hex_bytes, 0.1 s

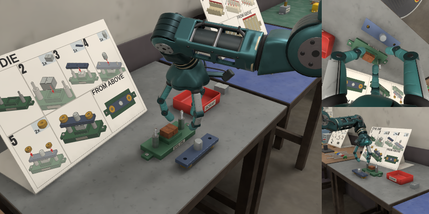R 61 448 694, 0 100 0, -61 0 -79, 56, tips 0 -36 153, 31 18 152, -31 18 152. Base. Camera 549, 0 52 86, 100 0 0

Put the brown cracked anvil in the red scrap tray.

7B28047FC8017FE8E19E9800800800800800800800800800800800800
